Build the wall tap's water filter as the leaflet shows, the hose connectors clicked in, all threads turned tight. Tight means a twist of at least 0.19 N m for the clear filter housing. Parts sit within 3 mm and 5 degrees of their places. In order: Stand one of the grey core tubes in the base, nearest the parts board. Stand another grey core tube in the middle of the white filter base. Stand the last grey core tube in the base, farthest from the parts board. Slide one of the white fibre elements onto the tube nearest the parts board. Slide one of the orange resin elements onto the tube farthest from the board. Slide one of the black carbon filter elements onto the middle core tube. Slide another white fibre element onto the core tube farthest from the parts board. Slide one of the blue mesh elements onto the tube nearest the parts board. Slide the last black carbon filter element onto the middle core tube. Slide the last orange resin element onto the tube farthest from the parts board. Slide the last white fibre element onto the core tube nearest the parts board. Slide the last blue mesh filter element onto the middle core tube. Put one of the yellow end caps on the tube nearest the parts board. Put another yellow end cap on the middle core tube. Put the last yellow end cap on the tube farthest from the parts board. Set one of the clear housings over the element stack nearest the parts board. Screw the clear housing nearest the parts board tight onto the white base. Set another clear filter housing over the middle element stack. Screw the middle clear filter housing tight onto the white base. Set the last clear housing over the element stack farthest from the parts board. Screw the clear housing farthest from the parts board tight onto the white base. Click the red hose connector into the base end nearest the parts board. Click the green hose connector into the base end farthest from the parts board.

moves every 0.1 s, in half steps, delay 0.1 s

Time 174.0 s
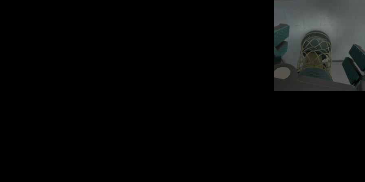C545 R442605357500600501590500457112e508501266

hold
B505500503
B518500511
B533501521
R502506511 B542501527
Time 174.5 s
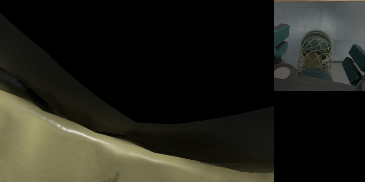C545 R440604364500600502592500460112e509500277

B542501526
B534501521
B520500512
hold
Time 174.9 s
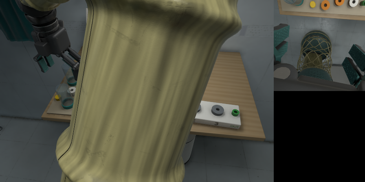C545 R437605381500600500594500465112e511501296

hold
hold
hold
hold
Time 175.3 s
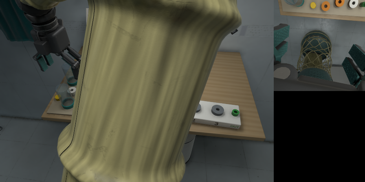C545 R437605381500600501594500465112e511501297

hold
hold
R499500503
R501502509
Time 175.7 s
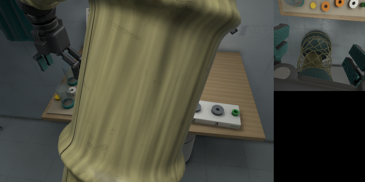C545 R437605381500600501594500465112e511501297

R505504518500498500500
R508506531501496502500e511518524
R511508543501496502500e517526534
R517512556501496502500e517530541
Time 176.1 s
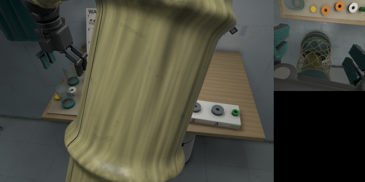C545 R439606387499600501595501468112e513504302

R520516563501494502500e516534547
R524522570501494502500e518540553
R527528575501494502500e519546555
R534532581501494502500e520552556
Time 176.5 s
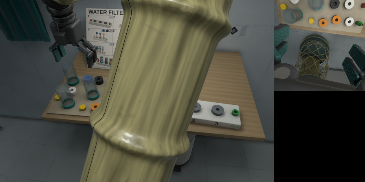C545 R444610402498600501596502472112e517513313

R538538580502494499500e520556556
R541542581502496499500e520558556
R543546577502496499500e519560552
R545550573502496499500e520560549
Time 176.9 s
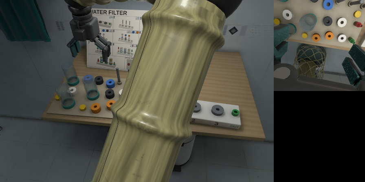C545 R452619420498600501597502476112e522526326

R546552568500496500500e518560546
R545550562e515556541
R541548552501498497500e513552535
R537542543e511544528
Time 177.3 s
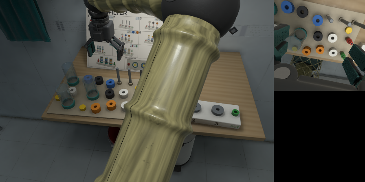C545 R462631434499600500598501478112e525539335

R531536533501498497500e509536521
R524528525e505528516
R515520516e505520511
R507510507
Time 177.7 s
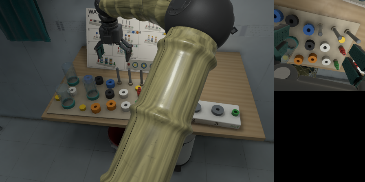C545 R468637440500600500598500479112e527546339

hold
hold
hold
R500500500500500500460
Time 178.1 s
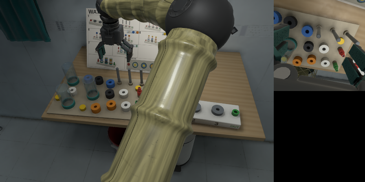C545 R468638440500600500598500479112e527546339

R500500500500500500460
R500500500500500500460
R500500500500500500460
R500500500500500500467
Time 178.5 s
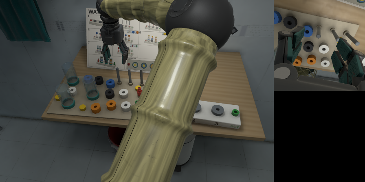C545 R468638440500600500598500479057e527547339

hold
hold
R497522499
R494556499499500498500
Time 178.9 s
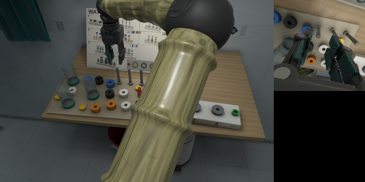C545 R468639440500600500598500479036e527547340

R496578498e499530520
R497580499e505534518
R499570498e504532517
R500556500e500524512
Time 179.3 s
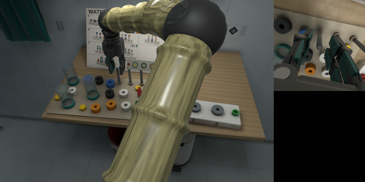C545 R467656440500600499598500479036e526554344

R500538500e500516507
R500522500e501510504
R499510498
hold
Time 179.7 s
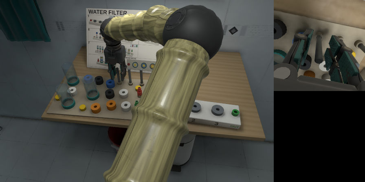C545 R468662440500600500598500479036e526557346

hold
R498498501502500499471
hold
hold
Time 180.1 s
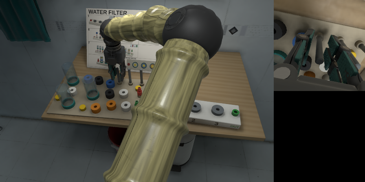C545 R467662440501600500598499479010e526556346

hold
R500496500
R500480500
R502462499
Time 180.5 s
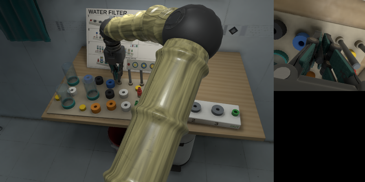C545 R467661440501600500598499479005e526555345

R504446495
R514438489e518474476
R536432474
R559440459
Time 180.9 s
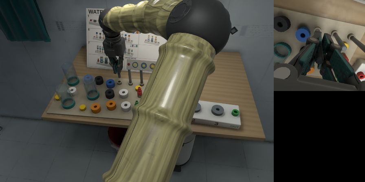C545 R471648437501600501598499479005e530549339

R578460447e565472439
R585484440e573486436
R589500439e572490434
R587506439e568494436
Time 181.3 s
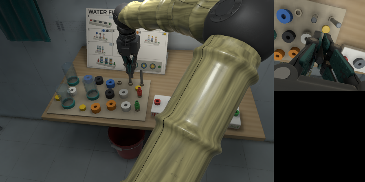C545 R490643425500600501598500479005e545544325

R587506439e566496436
R587508439e563498432
R588506440e561502432
R588508440e560506430
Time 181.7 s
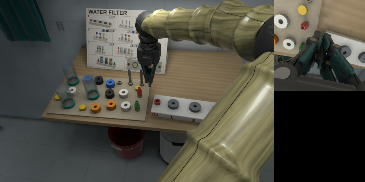C545 R510644411500600501598500479005e560544310

R583510441e555508433
R573514448e547510441
R556522458
R537522473
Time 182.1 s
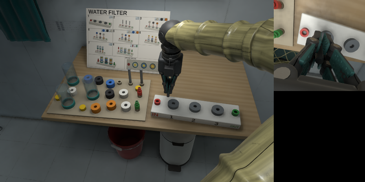C545 R526647400500600501598500479005e571546296

R517512489
hold
hold
hold
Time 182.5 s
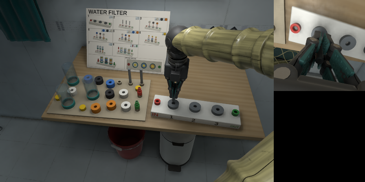C545 R528649399501600500598499479005e572546295

hold
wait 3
R500506500
R501516497
R501520497
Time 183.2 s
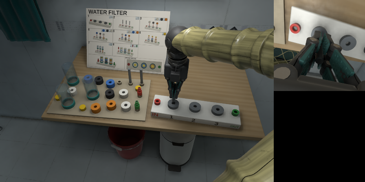C545 R529651398501600500598499479005e572547296

R499520498
R498520501
R500520500
R500512500
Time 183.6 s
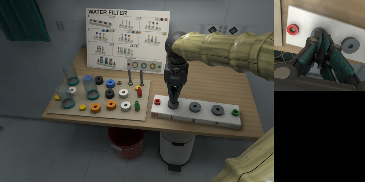C545 R529655398501600500598499479005e572548297

Re506510498
hold
hold
R499500498500498500520
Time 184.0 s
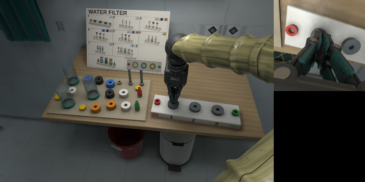C545 R529656398501600500598499479005e573549297

hold
R498500501
hold
R498494501500500500510
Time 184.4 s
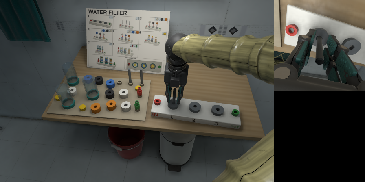C545 R529656398501600500598499480026e572549297

R500474500
R500448500
R497422499e495472477
R492410505e492472481
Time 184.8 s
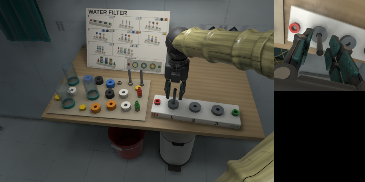C545 R529645398501600500598500480036e572545294

R471432533
R448468563
R431496581e446498583
R426508584e444508589
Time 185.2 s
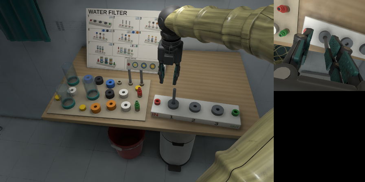C545 R518636410501600500598499480036e563542304

R428512583e440512587
R429512582e438516584
R429514582e437520579
R435518576e440522573
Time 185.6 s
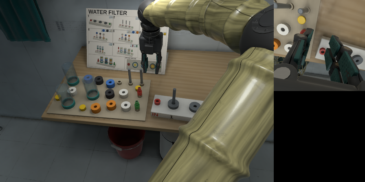C545 R503639428501600500598499480036e549545322

R449524557e456524557
R467528538
R483520518501502502500
hold
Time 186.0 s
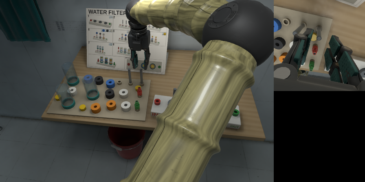C545 R494644437500600499598500480036e541550332

R500500500
hold
hold
hold
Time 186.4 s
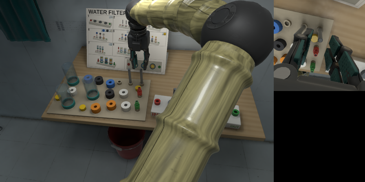C545 R494644437500600500598500479036e542550332

R502524499
R502550499
R502564499
R500560500e506528513
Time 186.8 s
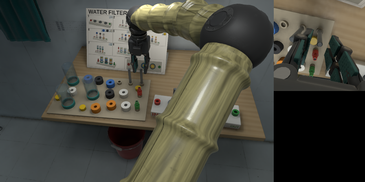C545 R495653437500600500598500479036e542553334

R499548498
R502536499
R500524500
R500516500
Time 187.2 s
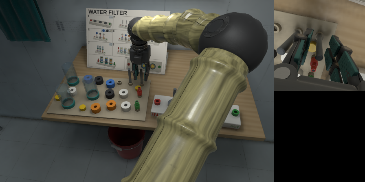C545 R495661437500600500598500480036e542557336

R500506500
hold
R499498498502500499471
hold
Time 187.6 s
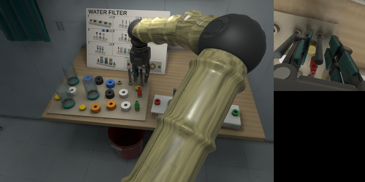C545 R495662437500600500598500480036e542557336

hold
hold
hold
hold
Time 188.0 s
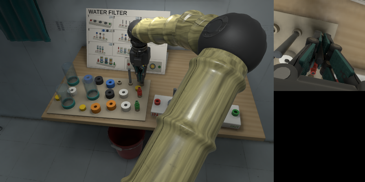C545 R495662437500600501598500480005e542557336

R498496501
R498484501
R502468499
R509452492e511482481
